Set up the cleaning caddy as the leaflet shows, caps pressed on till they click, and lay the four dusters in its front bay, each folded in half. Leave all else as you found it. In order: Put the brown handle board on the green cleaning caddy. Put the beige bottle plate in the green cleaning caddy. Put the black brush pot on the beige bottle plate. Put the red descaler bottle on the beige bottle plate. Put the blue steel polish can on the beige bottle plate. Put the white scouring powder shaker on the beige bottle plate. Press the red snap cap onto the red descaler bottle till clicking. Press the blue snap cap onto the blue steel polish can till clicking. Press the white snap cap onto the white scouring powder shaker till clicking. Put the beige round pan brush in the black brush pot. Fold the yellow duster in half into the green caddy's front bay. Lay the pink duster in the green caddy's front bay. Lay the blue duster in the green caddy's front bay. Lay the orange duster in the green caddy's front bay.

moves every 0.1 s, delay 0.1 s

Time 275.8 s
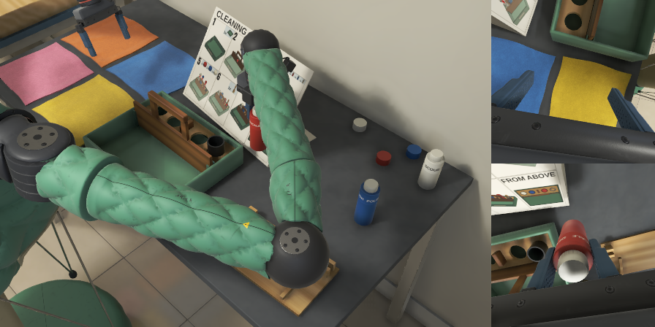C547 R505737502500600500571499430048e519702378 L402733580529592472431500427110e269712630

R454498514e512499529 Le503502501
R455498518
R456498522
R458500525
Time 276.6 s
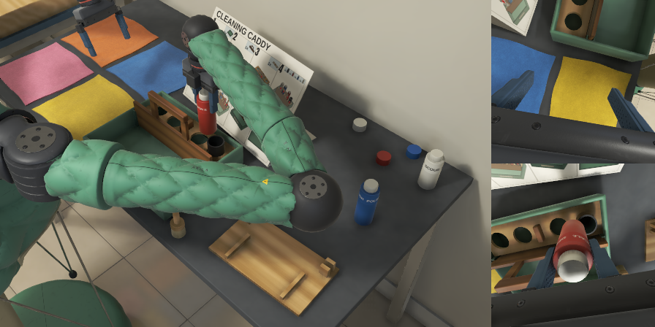C547 R470739521500600499571499430048e529702412 L402733580529592472431500427110e269712630

R482521512
R492524504
R498519499
R499511499
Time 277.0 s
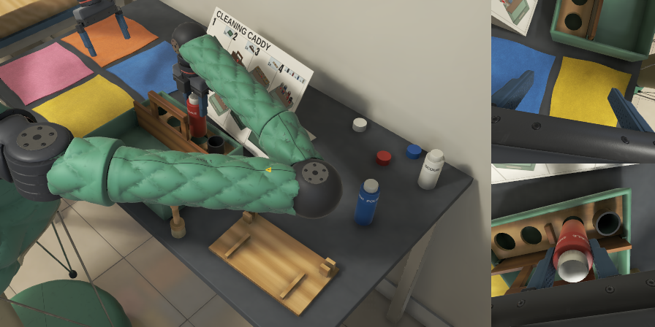C547 R466748525500600500571500430048e530706417 L402733580529592472431500427110e269712630

R499503500
hold
hold
hold
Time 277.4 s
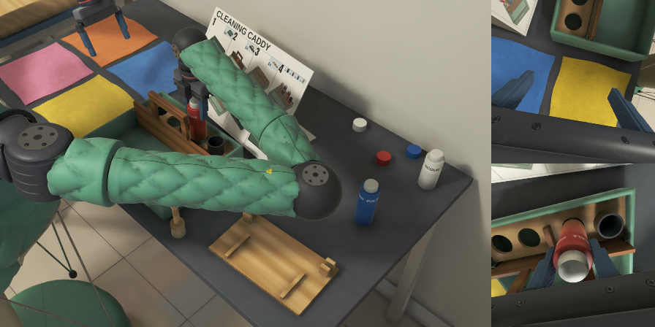C547 R466750525500600500571500430048e530706417 L402733580529592472431500427110e269712630

R499499499
R499500499
R499502500500500499500e501499504
R499503500
R499503500
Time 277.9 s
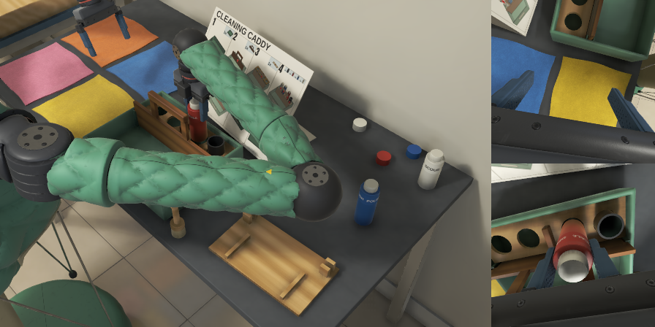C547 R466751525501600500571499430048e530706417 L402733580529592472431500427110e269712630

R499503500
R499503500
R498503499
R498502499
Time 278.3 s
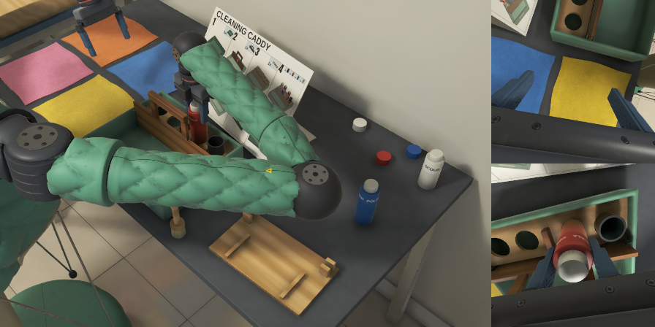C547 R466753525501600500571499430048e530707417 L402733580529592472431500427110e269712630

R499501499
R499500500
hold
hold
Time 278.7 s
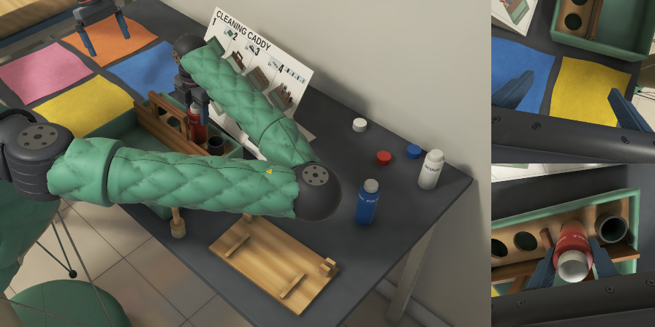C547 R466754525501600500571499430048e530707417 L402733580529592472431500427110e269712630

hold
R499499499
R499501499
R499505500
R498508500
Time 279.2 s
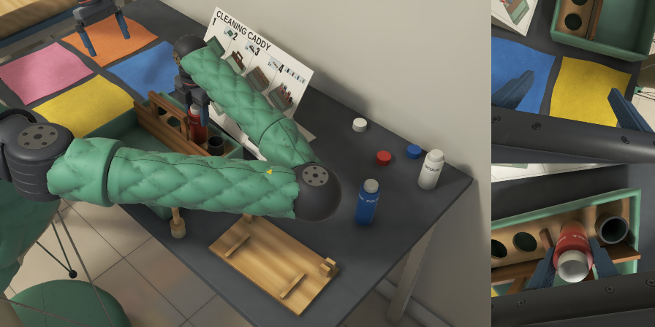C547 R466756525501600500571499430048e530707417 L402733580529592472431500427110e269712630

R498510500
R498511499
R499511499
R499510499
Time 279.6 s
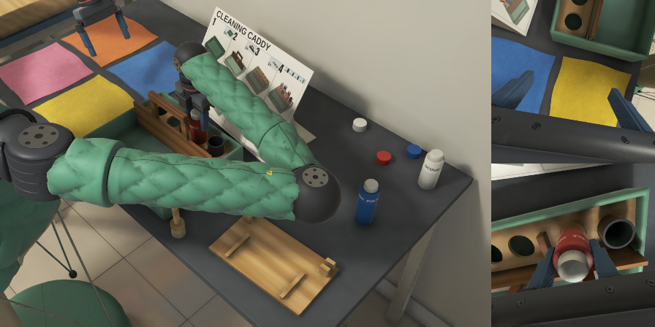C547 R466761525501600500571499430048e530709417 L402733580529592472431500427110e269712630

R499506500
R499503500
hold
hold
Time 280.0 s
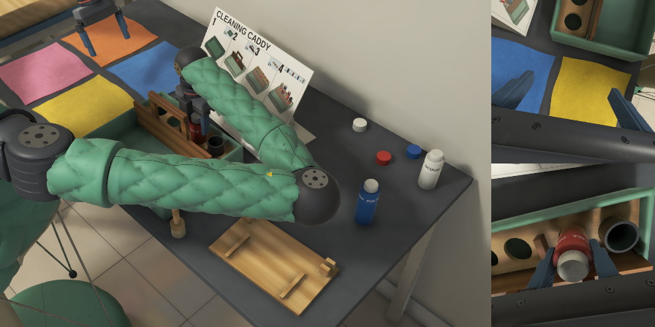C547 R466763525501600500571499430048e530710417 L402733580529592472431500427110e269712630

R499499500
R499499500500500500511
hold
hold
hold
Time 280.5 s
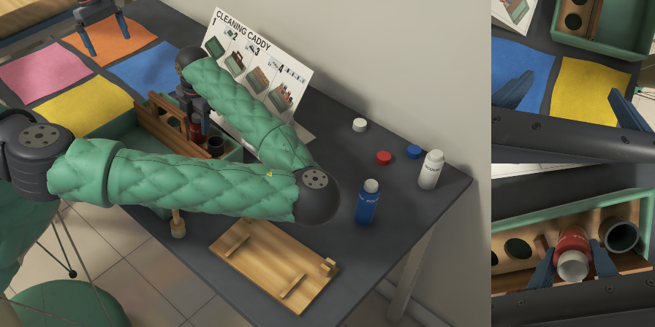C547 R467763525500600499571499430058e530710417 L402733580529592472431500427110e269712630

R498497500
R498490500
R498482499
R499473499
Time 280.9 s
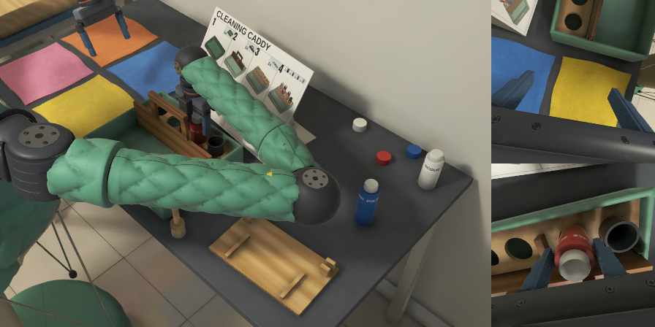C547 R466762525500600500571499430059e530710417 L402733580529592472431500427110e269712630

R499468499
R499469500e501489507
R498476500
R498487500
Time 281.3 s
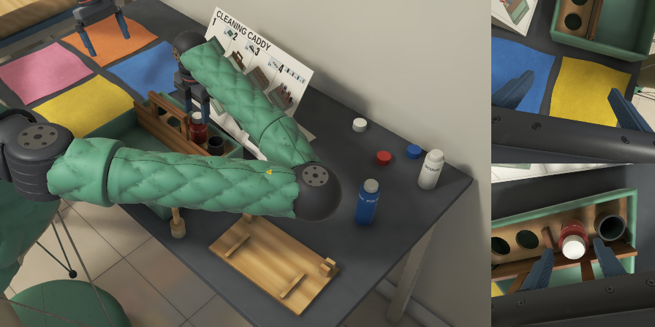C547 R466751525501600500571500430059e530706417 L402733580529592472431500427110e269712630

hold
hold
hold
hold
hold
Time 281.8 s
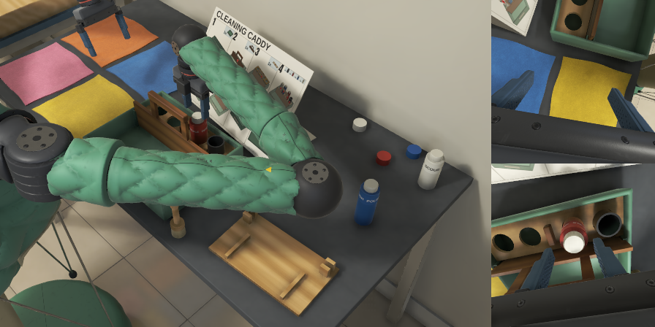C547 R466748525501600500571499430059e530705418 L402733580529592472431500427110e269712630

hold
R499499500
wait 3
R498494500
R499490499500500500503
R504484496
R511482492
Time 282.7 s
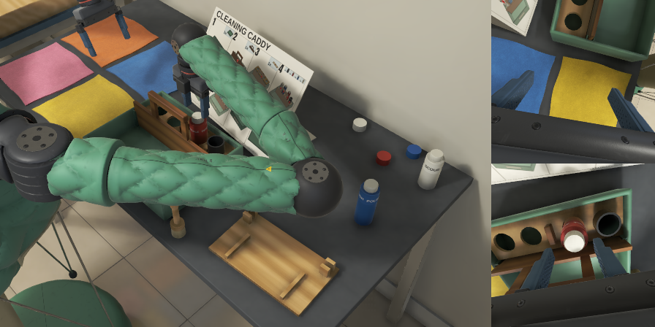C547 R466746525500600500571499430059e530704418 L402733580529592472431500427110e269712630

R523486485
R534493479
R541497475500501500500
R542498475500501500504
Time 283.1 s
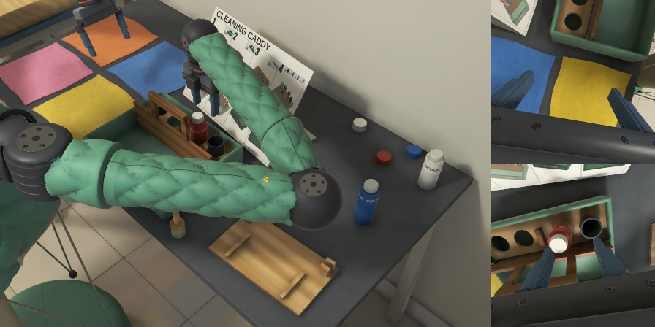C547 R475741520500600500571500430059e528703407 L402733580529592472431500427110e269712630

R543498475
R543498475
R542498475
R542498475
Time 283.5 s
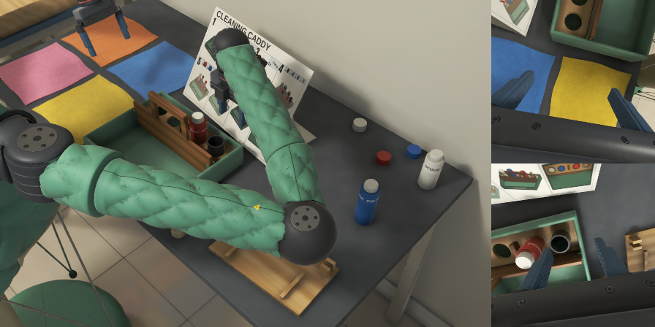C547 R495741508500600500571500429063e521703384 L402733580529592472431500427110e269712630

R542498474500500499503
R542498475
R541498475
R541498475
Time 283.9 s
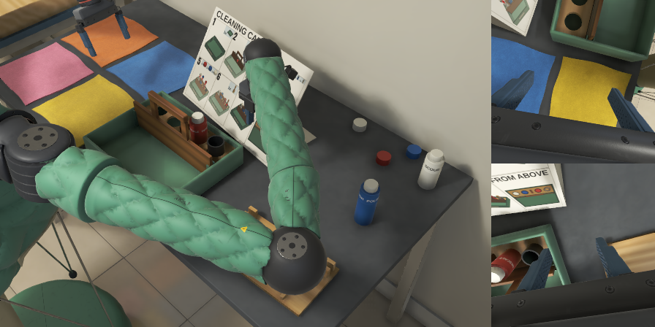C547 R511741499500600500571500429066e517702374 L402733580529592472431500427110e269712630

R542498475
R542498475
R541498475
R543498474500500500503
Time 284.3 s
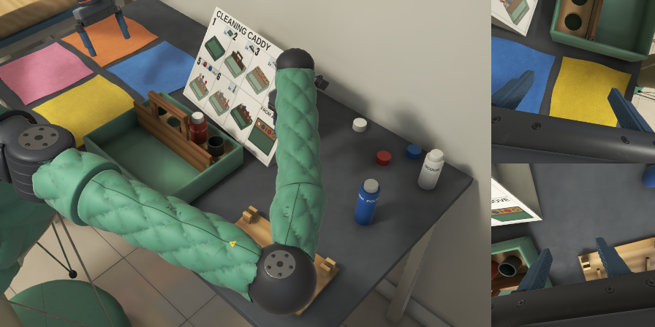C547 R529741489500600500571500429066e511701364 L402733580529592472431500427110e269712630

R542497475
R541497475e497502494
R542498474e498504495
R542498475
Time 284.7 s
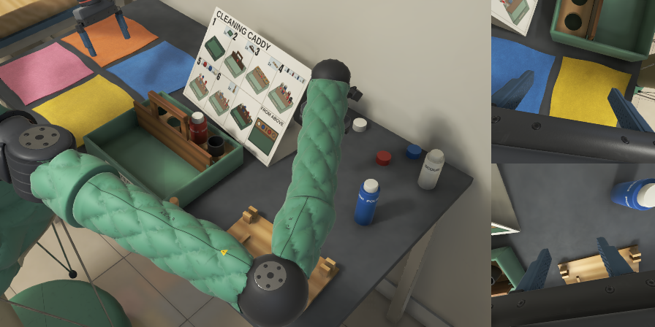C547 R547741478499600500571501429069e508700359 L402733580529592472431500427110e269712630

R542498475
R542500475
R538507477
R532517480
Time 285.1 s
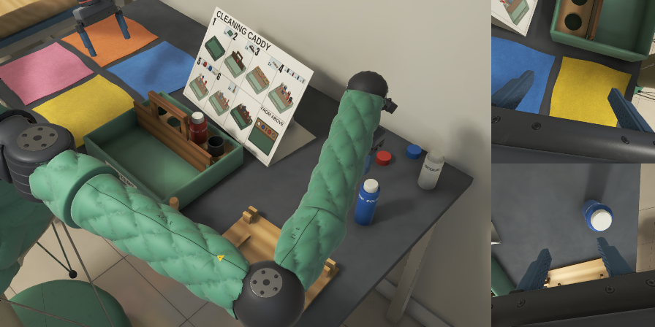C547 R564741468499600500571501429069e506700356 L402733580529592472431500427110e268712630

R520531487
R508539495500500499497
R501539499500500499497
R499530500
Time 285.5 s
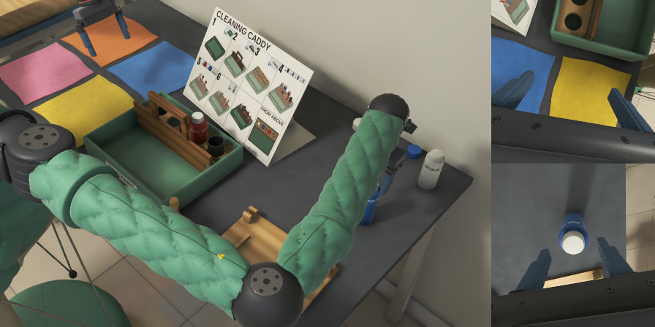C547 R574755462500600500571500429066e506700356 L402733580529592472431500427110e268712630

R498520500
R498511500
R499504499
R499500499
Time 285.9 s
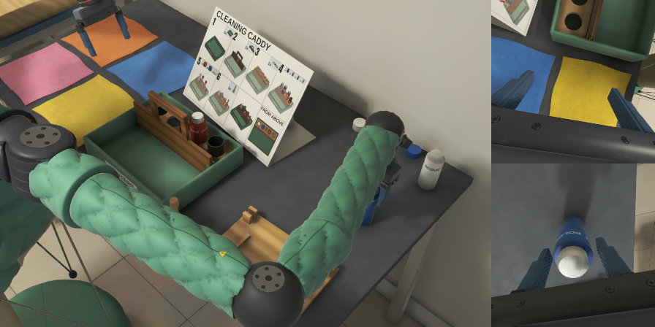C547 R574764462500600500571500429066e506700356 L402733580529592472431500427110e268712630

hold
R498498500500500500460
R499498500500500500460
R499498500500500500460
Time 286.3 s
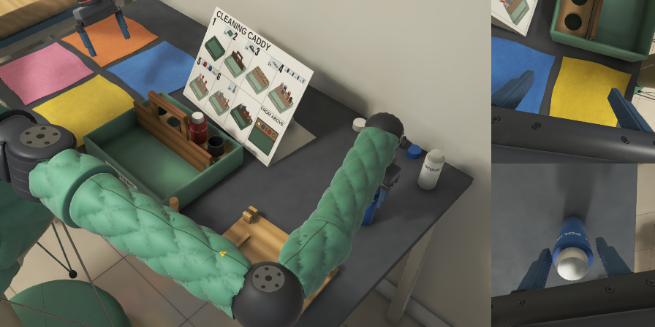C547 R574764462500600500571500429065e506700356 L402733580529592472431500427110e268712630

R499498500500500500460
R499498500500500499490
R499498500500500499490
R499498500500500500490
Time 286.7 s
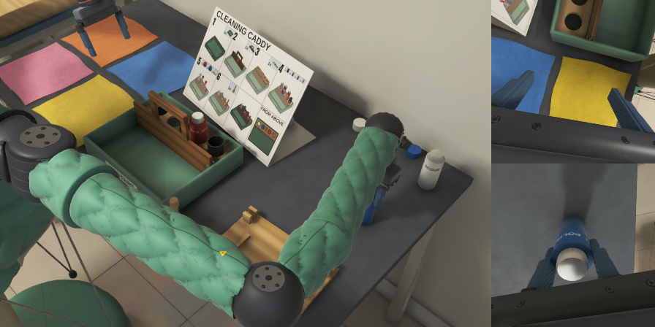C547 R574764462500600500571500429047e506700356 L402733580529592472431500427110e268712630

hold
hold
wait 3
R498494500e503504503
R498488500e503505503
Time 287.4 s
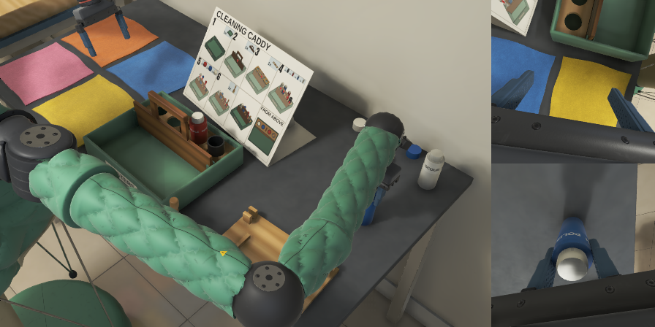C547 R574764462500600500571500429047e506700356 L402733580529592472431500427110e268712630

R499479499
R498470499
R496460501
R492455504
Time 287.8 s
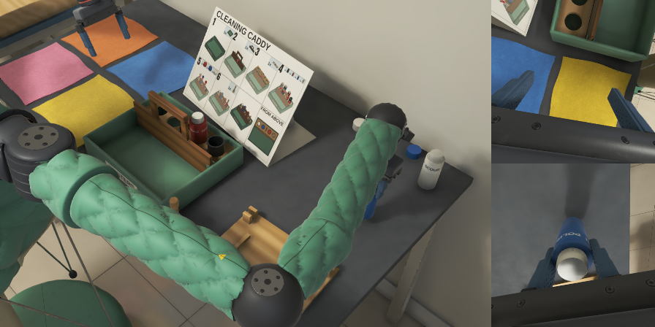C547 R574755462500600500571500429047e505701355 L402733580529592472431500427110e268712630

R481458509
R470465515
R461475520
R457482523
